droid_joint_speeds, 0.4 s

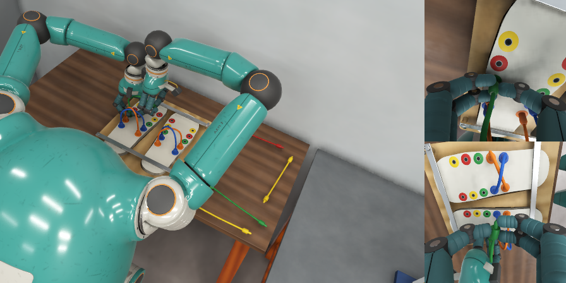R joints 148 50 -91 109 -62 79 89, 416 -4 927, 0 2 -100, -100 5 0, 6, tips 0 -13 129, 12 10 130, -12 10 130. L joints 117 59 -77 111 -77 89 1, 441 100 812, -15 1 -99, 23 -97 -5, 0, tips 0 11 128, 12 -7 130, -12 -4 129. Torso joints 329. Base. Camera -280 -398 1752, 62 17 -76, 43 -89 15

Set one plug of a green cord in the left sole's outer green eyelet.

[0.00, 0.00, 0.00, 0.00, 0.00, 0.00, 0.00, 1.00, 0.000, 0.000, 0.000, 0.000, 0.000, 0.000, 0.000, 0.000, 0.000, 0.00, 0.00, 0.00, 0.00, 0.00, 0.00, 0.00, 0.94, 0.000, 0.012, -0.001, 0.000, -0.016, 0.002, 0.000, -0.012, 0.000, 0.000, 0.000, 0.000, 0.000]
